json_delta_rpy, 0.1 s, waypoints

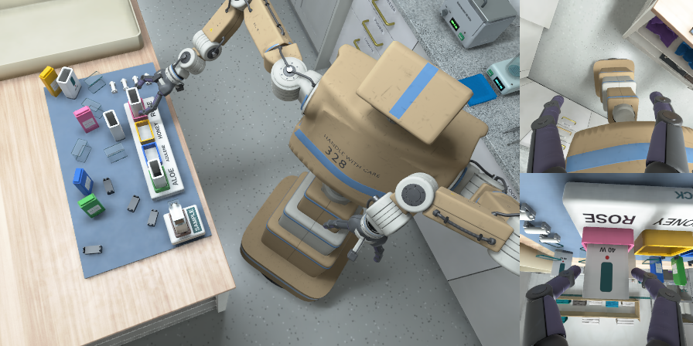R 192 -723 110, 67 -48 -57, 58 82 0, 77, tips 0 -47 146, 0 46 146. L 271 85 310, 0 0 -100, 0 -100 0, 126, tips 0 75 146, 0 -74 147. Base. Camera 649 -55 1269, -38 -15 -91, -56 83 10

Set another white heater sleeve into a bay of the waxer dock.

{"right": {"position": {"x": -0.5, "y": 0.1, "z": 38.9}, "rotation": {"roll": -0.2, "pitch": -0.6, "yaw": 0.0}, "thumb": {"thumb_x": 0.0, "thumb_y": -0.4, "thumb_z": 0.0}, "index": {"index_x": 0.0, "index_y": -0.1, "index_z": -0.1}}, "left": {"position": {"x": -0.4, "y": 0.0, "z": 0.2}, "rotation": {"roll": -0.1, "pitch": -0.1, "yaw": 0.0}}, "base": {"forward": -0.9, "left": 0.1, "turn_left": -0.1}}
